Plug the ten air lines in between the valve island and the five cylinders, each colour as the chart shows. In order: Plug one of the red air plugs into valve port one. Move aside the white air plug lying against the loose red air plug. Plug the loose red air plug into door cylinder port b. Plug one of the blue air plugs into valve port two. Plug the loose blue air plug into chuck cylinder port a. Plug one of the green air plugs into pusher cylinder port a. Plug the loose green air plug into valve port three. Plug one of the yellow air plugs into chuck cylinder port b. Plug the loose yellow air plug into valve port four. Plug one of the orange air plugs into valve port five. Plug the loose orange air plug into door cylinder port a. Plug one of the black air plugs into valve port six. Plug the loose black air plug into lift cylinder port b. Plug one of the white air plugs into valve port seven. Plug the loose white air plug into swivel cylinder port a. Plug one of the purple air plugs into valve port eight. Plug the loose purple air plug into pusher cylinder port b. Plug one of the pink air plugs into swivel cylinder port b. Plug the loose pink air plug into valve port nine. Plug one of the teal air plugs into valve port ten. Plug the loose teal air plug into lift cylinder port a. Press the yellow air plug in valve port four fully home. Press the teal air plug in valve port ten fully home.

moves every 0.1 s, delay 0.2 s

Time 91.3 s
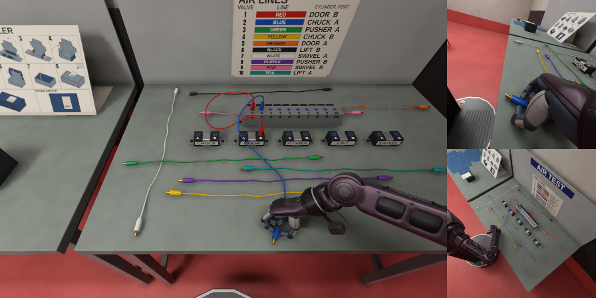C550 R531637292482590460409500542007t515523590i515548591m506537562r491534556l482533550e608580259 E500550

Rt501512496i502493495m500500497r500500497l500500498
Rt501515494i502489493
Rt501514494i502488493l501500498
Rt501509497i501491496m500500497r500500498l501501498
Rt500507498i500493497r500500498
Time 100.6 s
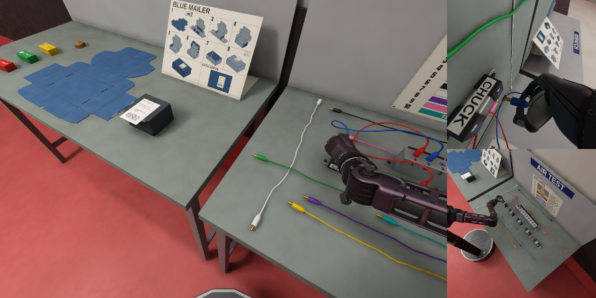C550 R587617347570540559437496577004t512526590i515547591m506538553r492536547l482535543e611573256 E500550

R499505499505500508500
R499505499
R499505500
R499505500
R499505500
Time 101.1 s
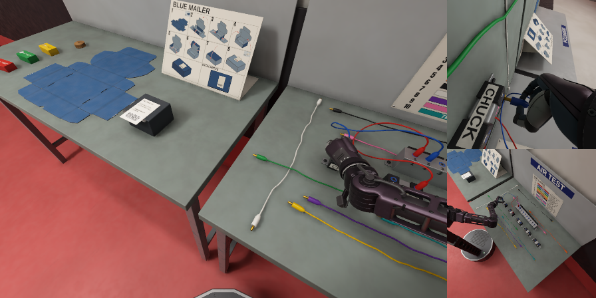C550 R586620347565544562438484577004t512526590i515547591m506538553r492536547l482535543e611575255 E500550

R499505500
hold
Rt502507497i502493496
Rt502508496i502491495
Rt502510495i502490494
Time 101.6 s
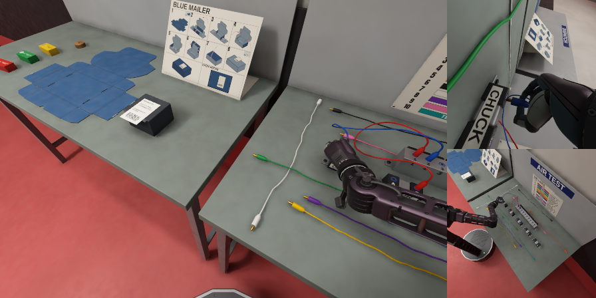C550 R587621347565543562438484577004t512527590i516547591m506538553r492536547l482535543e611575255 E500550

Rt503511495i501489494
Rt503512494i502488493
R500502498501500501500t505518490i504482488
R501502497504500504500t505520488i504481486
R501504497506500505500t505521487i504480485
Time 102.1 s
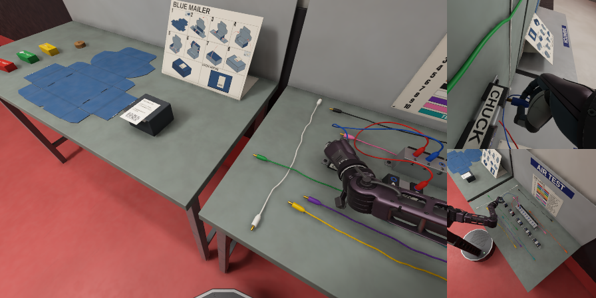C550 R587621347565543562438483577003t511527589i516547591m506538553r492536547l482535543e611576255 E500550

R501508498506500505500
R500511499504500504500
R500512499503500503500
R500513499
R500512499500500501500t508521488i504479485
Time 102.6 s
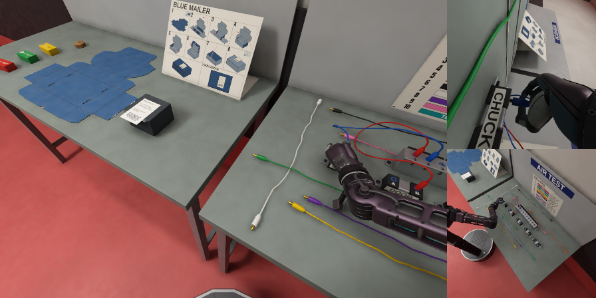C550 R587623347562542566440471574001t509529589i516547591m506538553r492536547l482535543e611578254 E500550

R500511499
R500508499500500500500
hold
R500507499
Ri505478484
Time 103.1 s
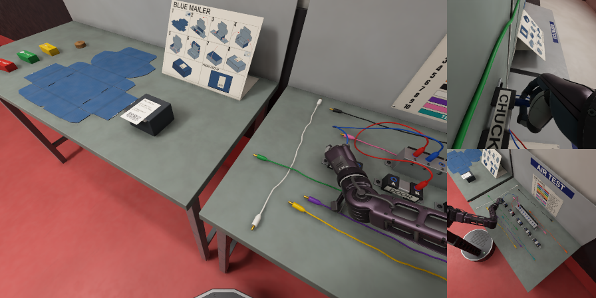C550 R587625347562542567440469574000t508530588i516548591m506538553r492536547l482535543e610579254 E500550

hold
R500504499497500499500
R500501499496500497500
R500498499495500496500
R500497499496500496500
R500497499
R500497499499500499500
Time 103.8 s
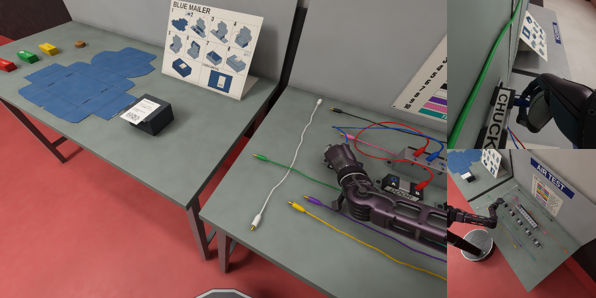C550 R587624346563543565439475575001t509529589i516547591m506538553r492536547l482535543e611577254 E500550

hold
hold
Rt506517491i504483489
Rt502506497i501493497
Rt500499500i500501500
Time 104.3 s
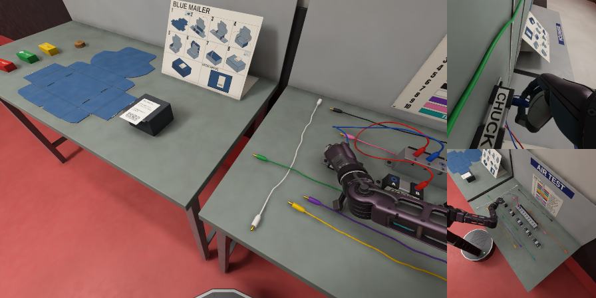C550 R587624346563543564439477576002t510528590i516547592m506538553r492536547l482535543e610577254 E500550

Rt500497500i500503500
Rt500495500i500504499
Rt501490501i499511499m500499504r500500503l500499503
Rt502494501i498511499m500500505r500499503
Rt503498500i499507500m500500505r500498506l501498505
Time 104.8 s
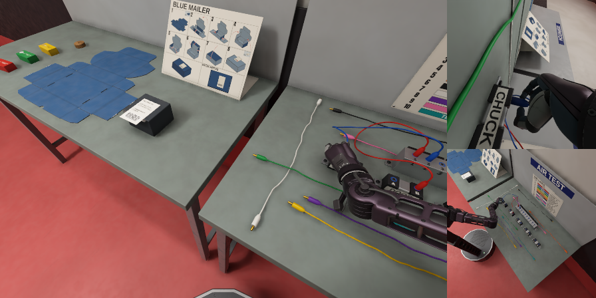C550 R587623346563543564439477576011t510522590i515553592m506537554r492536548l482535543e610577254 E500550

R498499499i500501500m500500505r500500503l500500503
R495496496r500500503l500500502
R491491492t501501500i500498500m499499503r500499502l500500501
R487482488499501501500i500499500r500499503l501499502
R485472487499502504500m500500501r500500502
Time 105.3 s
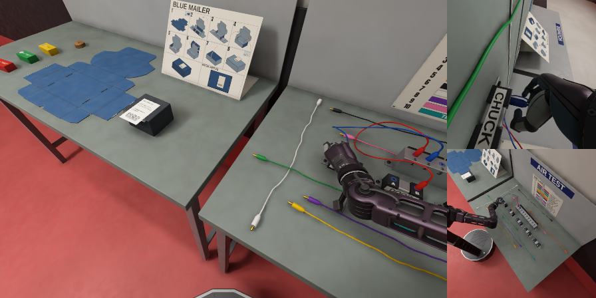C550 R585622345563543564439477576016t513520590i514559591m505537561r492534554l482533548e611576253 E500550

R487460492498503508500r500500501
R491449498497505512500
R492444501496506515500
R492445501496506515500
R494452501496505513500
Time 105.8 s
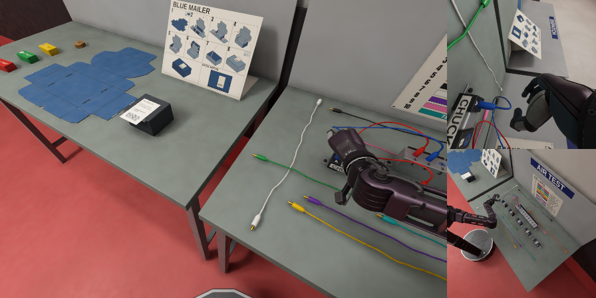C550 R580602342560555558448471580015t514520590i514559591m505537562r492534555l482533550e613568252 E500550

R495461501497504510500
R497478501498502506500
R498491500
hold
hold
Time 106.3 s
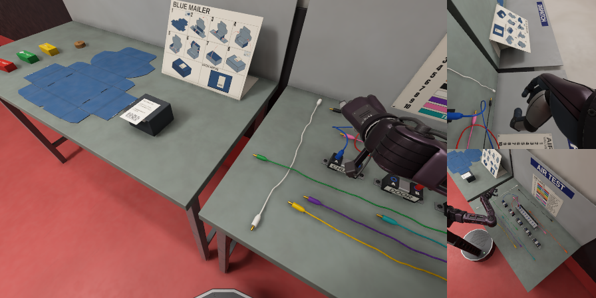C550 R578587342554566552457468584015t514520590i514559591m505537562r492534555l482533550e614563253 E500550

hold
B499497500
B498489499
B496478499
B493466498
B491457497
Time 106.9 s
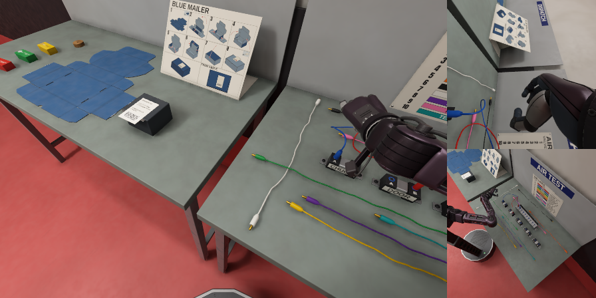C550 R579587342554566552457468584015t514520590i514559591m505537562r492534555l482533550e615563252 E500550

B490451497
B489448497
B489446497
B490449497
R498499500 B491454497
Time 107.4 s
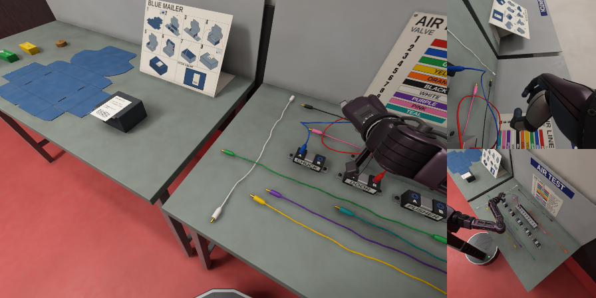C550 R578587342554566552457468584015t514520590i514559591m505537562r492534555l482533550e614563252 E500550

B492462498
B494473498
B497485499
hold
hold
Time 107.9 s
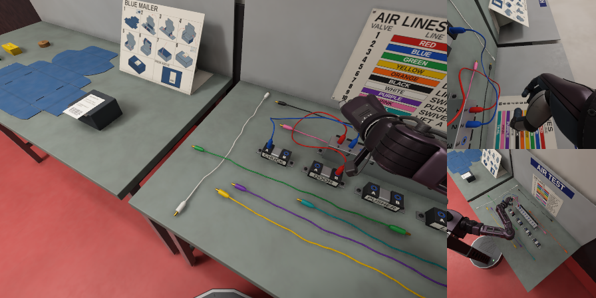C550 R577587342553566553457468584015t514520590i514559591m505537562r492534555l482533550e611564254 E500550

hold
hold
hold
R487501502499502504500
R471503506497504509500
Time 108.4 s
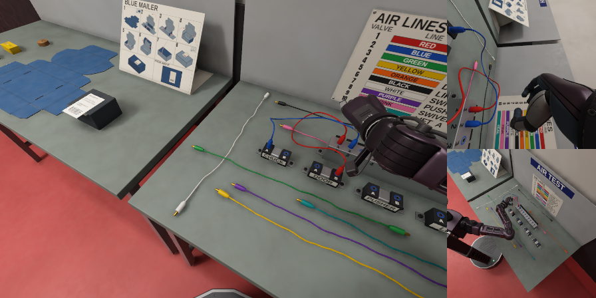C550 R578587342554566553457468584015t514520590i514559591m505537562r492534555l482533550e614563253 E500550

R456505509496505514500
R450507510495506517500e477519545
R452506509495506516500e479497544
R460505508496505513500e484470538
R466504506496505511500e486455533
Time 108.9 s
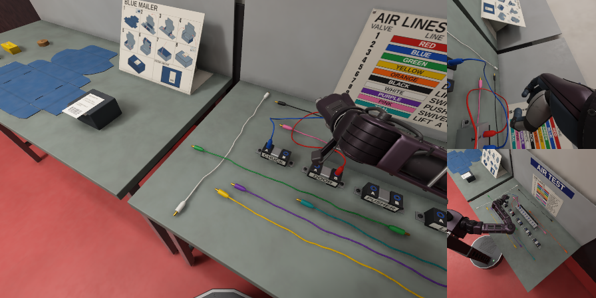C550 R559590345541580543472466590015t514520590i514559591m505537562r492534555l482533550e605570271 E500550

R463505506496505513500e481455534
R455507508495506516500
R448508510494507518500
R444509511494508520500e460474537
R444507511494508519500e459469533
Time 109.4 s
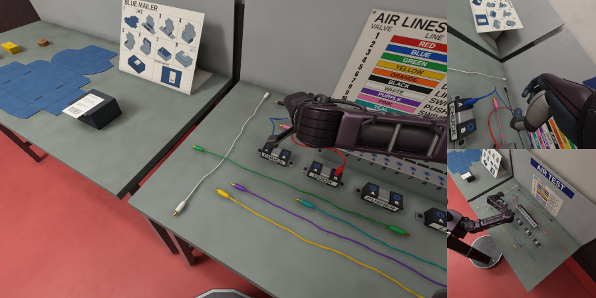C550 R538594349524591534489468594015t514520590i514559591m505537562r492534555l482533550e594554289 E500550

R444508510494508519500e457475529
R446509509494507519500e458482524
R447511509495507519500e459484520
R450515509495507519500e462495517
R453522508495508519500e468512515
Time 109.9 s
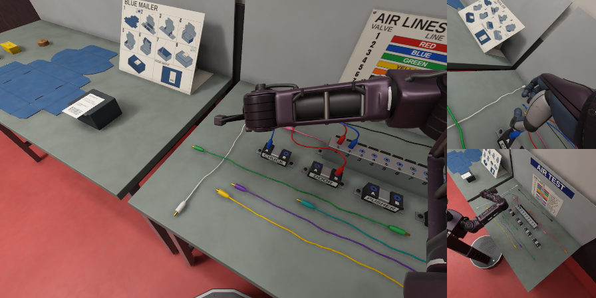C550 R511599354497597523511478597015t514520590i514559591m505537562r492534555l482533550e573542303 E500550

R459530507494507519500e474529513
R465537505495507517500e479535510
R472541503496506516500
R476543502496506515500
R481538502497505512500
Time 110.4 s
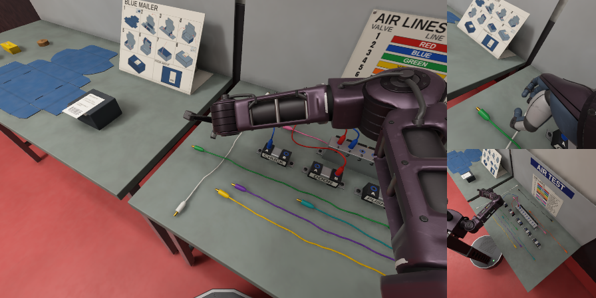C550 R492612358473595516526491596015t514520590i514559591m505537562r492534555l482533550e561550308 E500550

R486529501498503509500
R492516500499502505500
R497507499
R499501499
hold
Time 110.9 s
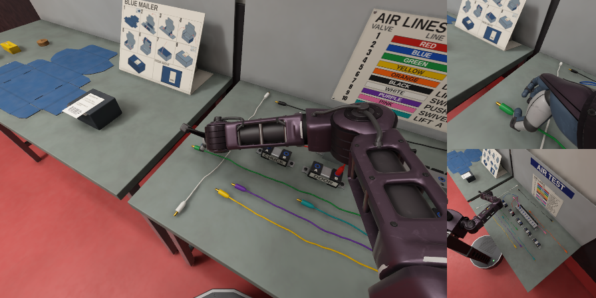C550 R484626359459590514534501594015t514520590i514559591m505537562r492534555l482533550e556566309 E500550

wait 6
R499499498
hold
R499499499
hold
hold
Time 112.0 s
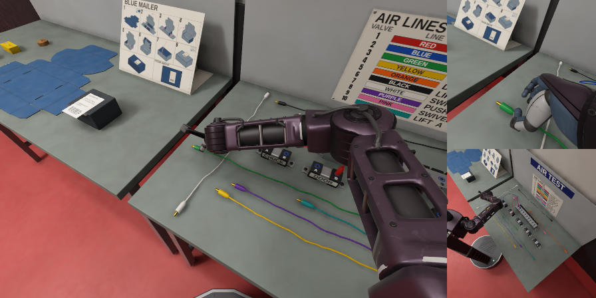C550 R485626358459590514534500594015t514520590i514559591m505537562r492534555l482533550e556566309 E500550

R496505500
R493511502
R490517503
R489519503
R491518502
R494513501
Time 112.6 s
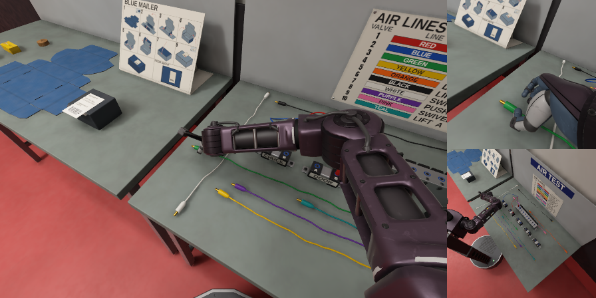C550 R482632360459590514534501594015t514520590i514559591m505537562r492534555l482533550e552570309 E500550

R497509500
R497505499
hold
R499500499
Rt500504500i500495500
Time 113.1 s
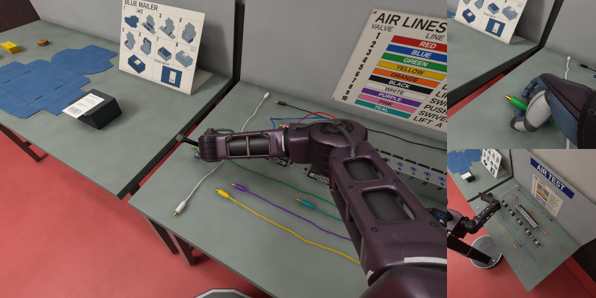C550 R480637360459590514534500594015t514521590i514559591m505537562r492534555l482533550e549574308 E500550

hold
Ri500495500
Rt500503500i500495500
Ri500495500
Rt500502500i500495500
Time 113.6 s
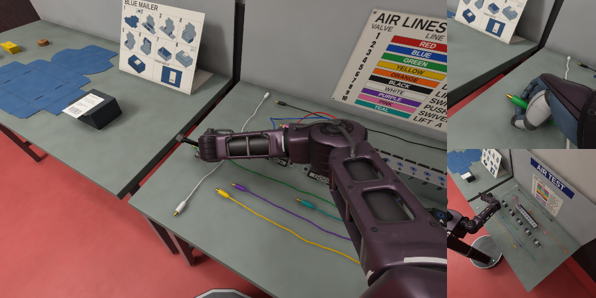C550 R480637360459590514534500594008t514524590i515553592m505537562r492534555l482533550e549574308 E500550

Rt500502500i501495500
Rt500501499i500497498
Rt501507496i502493495m500500498r500500498l500500498
Rt501512494i502489493m500500497
Rt501509496i501493496r500500497
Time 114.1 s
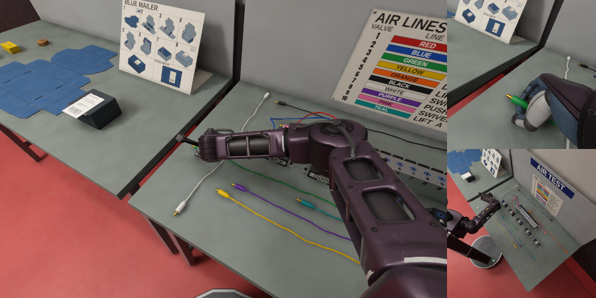C550 R480637360459590514534500594004t514526590i515548591m506537562r492534555l482533549e549574308 E500550

Rt501510497i501492497m500500497l501500498
Rt501506499i501495499r500500498
Rt501506498i501495498m500500497r500500498l501500498
Rr500500498l500500498
Ri501494497m500500497r500500498
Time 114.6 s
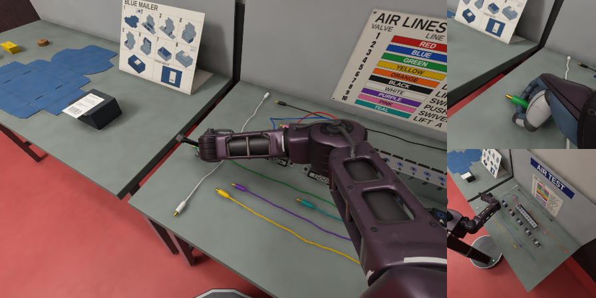C550 R480637360459590514534500594003t514527590i515548592m506537557r492534551l483533546e549574308 E500550

R499497499
R499493499m500500498r500501498l500501499
R504481498502498498500
R512467495504495493500e515473503
R520454492506492489500m500501499r499501499l500501499e520462503
R524449490506490486500t501507497i501493496e525455500
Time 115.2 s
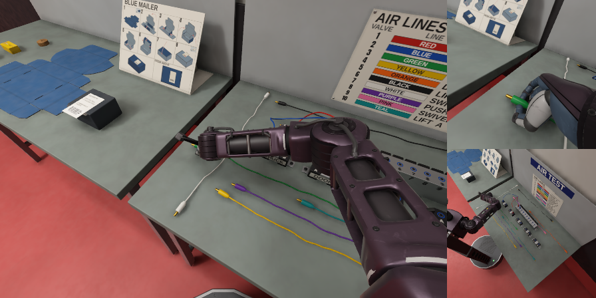C550 R481632360460590515532498595003t514527590i515548592m506537554r492534549l482534544e552569309 E500550

R526448490506489485500t502509496i502491495
R526449490506489485500t502510495i502490494r500501499l500501499
R525449490507489485500t502511495i502489494e524456490
R525450491507489485500t502513494i502488493r500501499e522458488
R525456493507488485500e521463486
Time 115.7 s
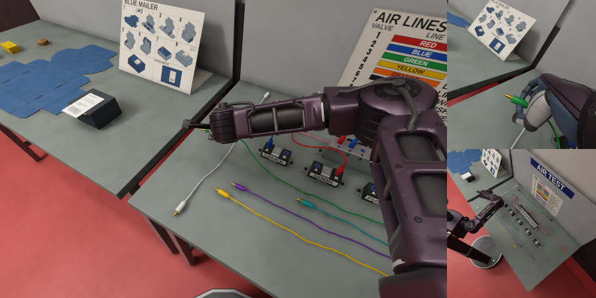C550 R494607356478596520513482598003t515527590i516548591m506538553r492535547l482535543e564548307 E500550

R524465498508488486500e522472485
R522475502509487487500t501511495i502490494e522479485
R521483506508486487500t501507497i501493496
R520487509508485488500t501505498i501495497
R519491511509485488500t501506498i501494497
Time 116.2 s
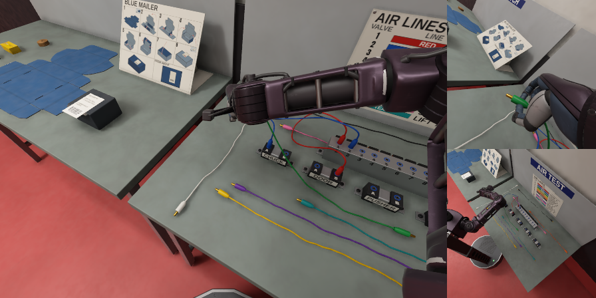C550 R506590355496595531487468594003t515527590i515548591m506538553r492536547l482535543e575535300 E500550

R519495512509486489500t501508497i501493496
R518498513509485489500t501510496i502491495
R518499514509485490500t501511495i502490494
R518499514509485490500t501512494i502489493
R518500514509485490500t502513493i503487492
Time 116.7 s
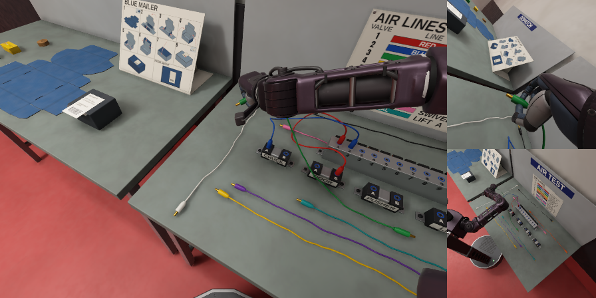C550 R517587362504589545457461582004t515527590i516548591m506538553r492536547l482535543e583535294 E500550

R518500514509485489500
R518501514509485489500t503514494i501486492
R519500514509485489500i503487493
R518500514509485490500
R518500514509485490500
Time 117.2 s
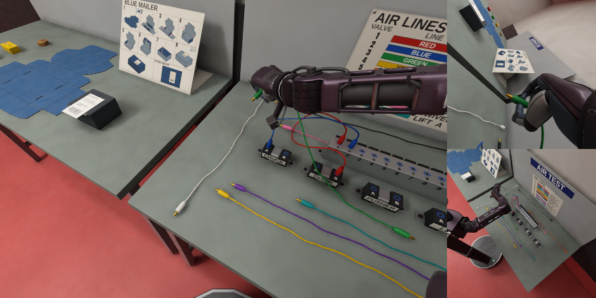C550 R525587369506581558434460563003t515528589i515548591m506538553r492536547l482535543e588537291 E500550

R517501513508486490500
R515500511507488492500
R509500507505492495500
Rt501512495i502488493
R500499500501499499500t501507497i502492496
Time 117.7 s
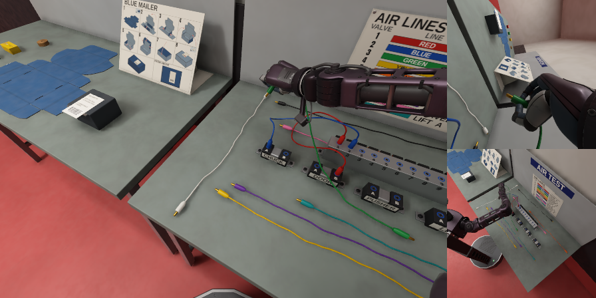C550 R535587377503571571414466538003t515528590i515548592m506538553r492536547l482535543e592540289 E500550

Rt501506498i501493497
Ri499493496
hold
hold
hold
